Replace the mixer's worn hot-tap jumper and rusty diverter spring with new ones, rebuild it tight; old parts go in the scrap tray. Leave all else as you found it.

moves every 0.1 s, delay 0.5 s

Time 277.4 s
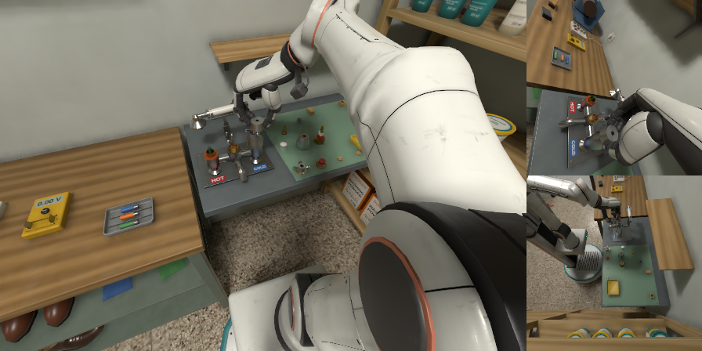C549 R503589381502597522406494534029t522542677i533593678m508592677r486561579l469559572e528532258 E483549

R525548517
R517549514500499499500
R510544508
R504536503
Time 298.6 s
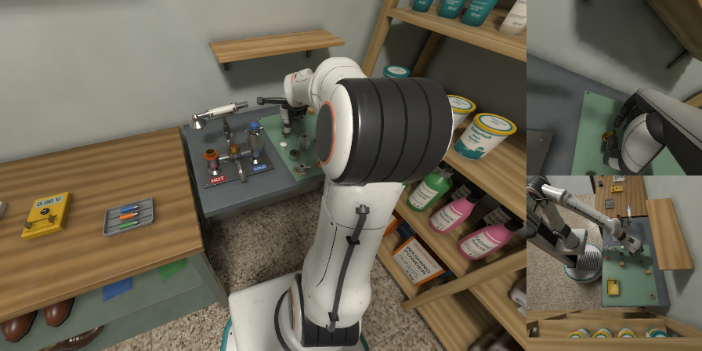C549 R525631430501600509508491599008t524546654i525589656m508561605r486557594l470555585e529534295 E483549

Rt500503500i500495500
Rt500502501i501495500
Rt500502501i501495500
Rt500503500i501495500
Rt500504500i500495500
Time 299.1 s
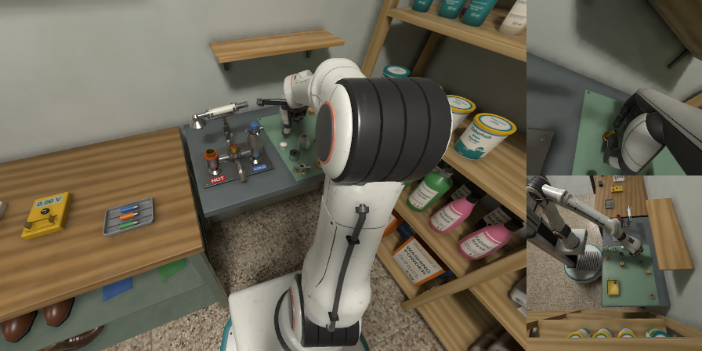C549 R525631430501600509508490599003t524549654i525585657m508561605r486557594l470555585e529534295 E483549

Rt500500499i500499499
Rt500502498i500497498m500500499r500500499l500500499
Rt501504497i501495496m500500496r500500496l501500496
Rt501505497m500500495l501501496
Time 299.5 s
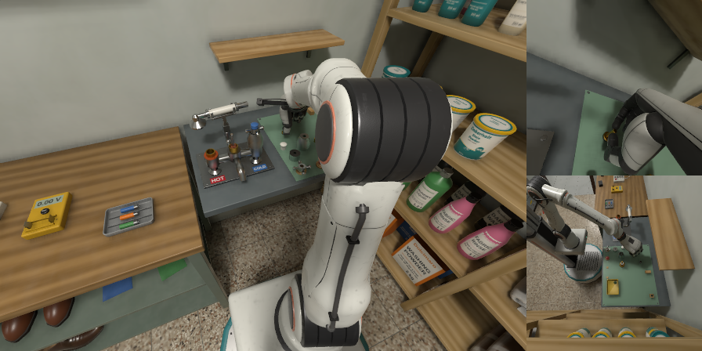C549 R525631430501600510508490599000t524551655i526580657m508561605r486557594l470555585e529534295 E483549

Rt501505498m500500495r500500496l501501496
Ri501495498m500500496r500500496l501501496
Rm500500496r500500496
Rt500505498m500500496r499501496l500501497
Rm500500496r499501496l500501497
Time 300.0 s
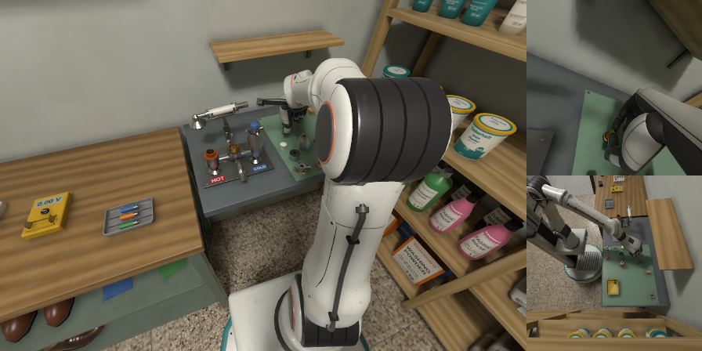C549 R525631430501600509508490599000t525552654i526579656m509561602r486557591l470555582e529534295 E483549

R500498499m500500496r500501496l500501497
R500491499m500500496r500501496l500501497
R500482499
R499468497t501505498m500502498r499502498l500501498
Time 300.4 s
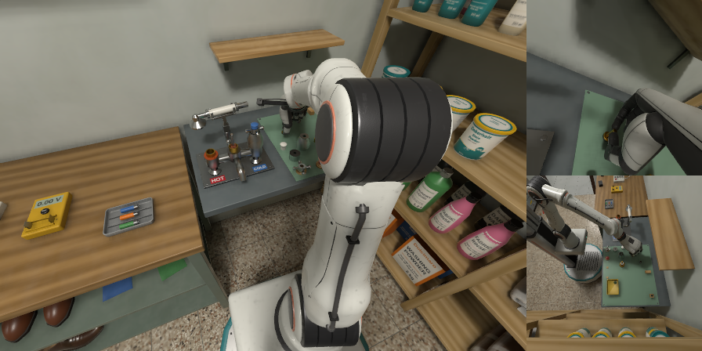C549 R525631430501600509508490599000t525552654i527578656m509562596r486557586l470557577e529534295 E483549

R497457493500501500500
R493450487500503500500
R488452481499504500500m500501499r500502499
R483455475499506500500
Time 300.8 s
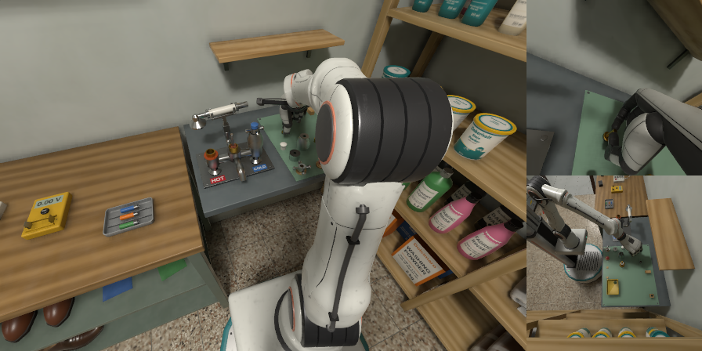C549 R525629430501600510508490599000t524552654i527579656m509562591r486558581l469558574e529533293 E483549

R479461470499507499500
R474466466500508499500
R470471464499509500500
R467478463499510500500
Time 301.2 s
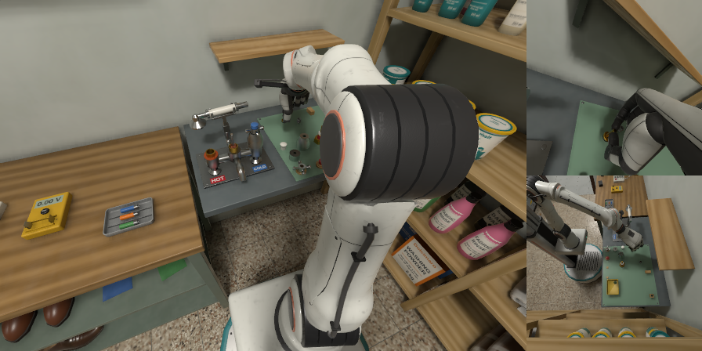C549 R523611426501599510511490599000t525552654i527579656m509564590r486560580l469559572e528532284 E483549

R464483463499511500500
R463488464498511500500
R460492464498511500500
R458497465498511500500
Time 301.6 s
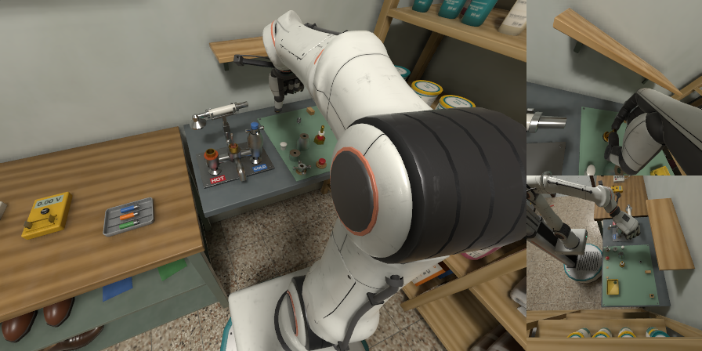C549 R513594414502599511522489597000t525552654i527579656m509564589r486561579l469559572e529531271 E483549

R456502467498512500500
R455508470498512500500
R455514473498511500500
R456520476498511500500
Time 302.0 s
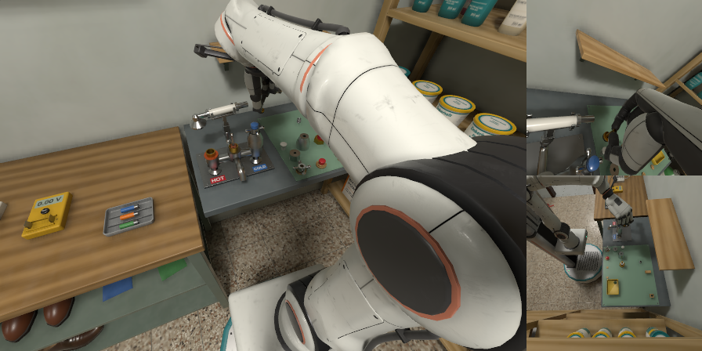C549 R497587398504599510538489592000t525552654i527579656m509564589r486561579l469559572e532531266 E483549

R459526480498510500500
R468533487498508500500
R481535493498505500500
R492527497
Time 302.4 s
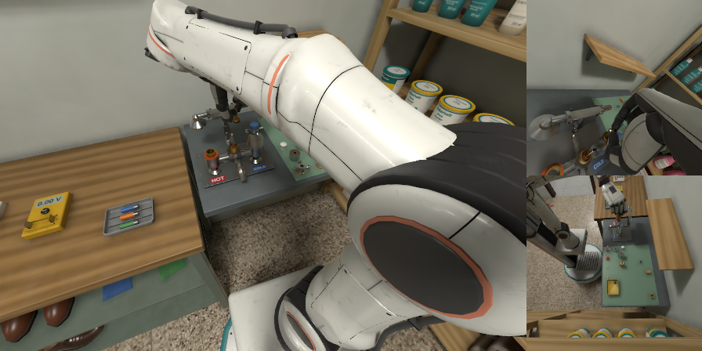C549 R478589384505599510554489583000t525552654i527579656m509564589r486561579l469559572e529531271 E483549

R498516498499500501500
R501506499
hold
hold
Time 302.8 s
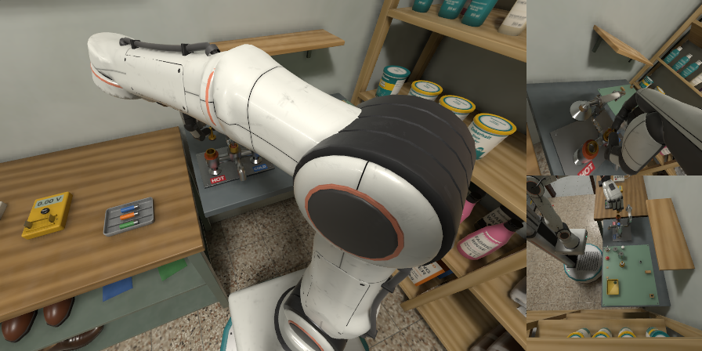C549 R463600377507599508565489575000t525552654i527579656m509564589r486561579l469559572e519532279 E483549

hold
hold
hold
R501499501
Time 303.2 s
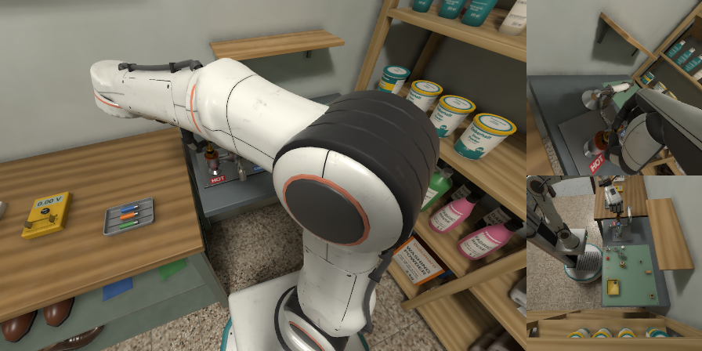C549 R461607376507600507566490574000t525552654i527579656m509564589r486561579l469559572e518532280 E483549

hold
R501500500
hold
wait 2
R501500499
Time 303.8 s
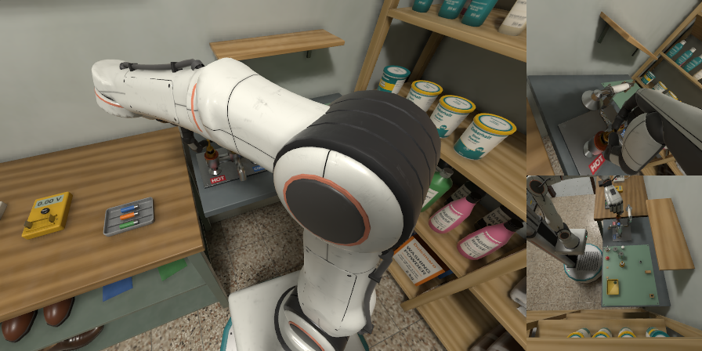C549 R461607377507600507566491575000t525552654i527579656m509564589r486561579l469559572e518532280 E483549

R501502499
R501504500
R501504500
R502504500
R502505499
R501505499
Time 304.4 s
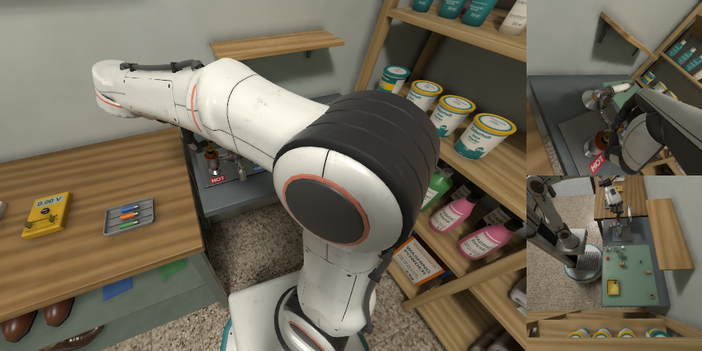C549 R461607377507600507566490575000t525552654i527579656m509564589r486561579l469559572e518532280 E483549

R500505500
R501505500
R501505499
R501504499
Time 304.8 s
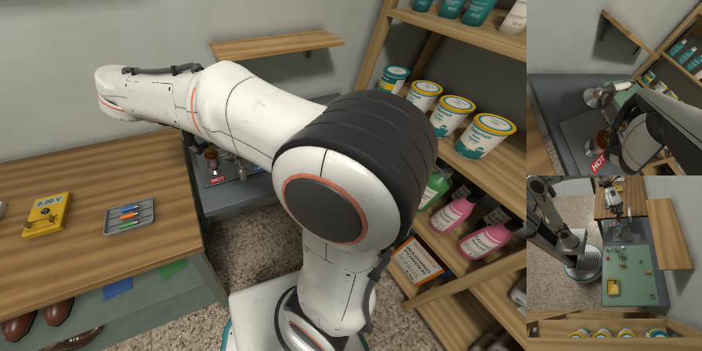C549 R462609377507600507566490575000t525552654i527579656m509564589r486561579l469559572e518532280 E483549

R501504500
R501505500
R501504500
R501499500
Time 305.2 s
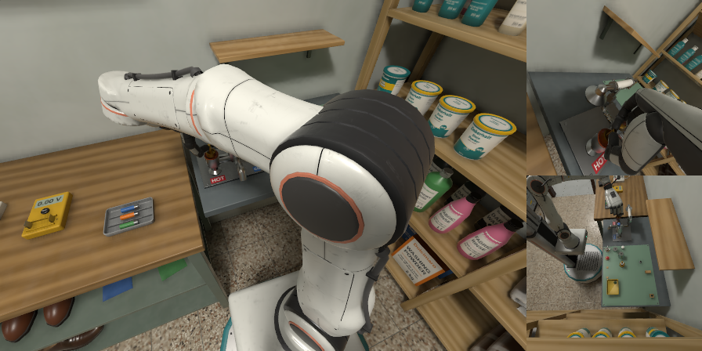C549 R461612377507600507566490575000t525552654i527579656m509564589r486561579l469559572e518532280 E483549

hold
hold
R501499499
hold
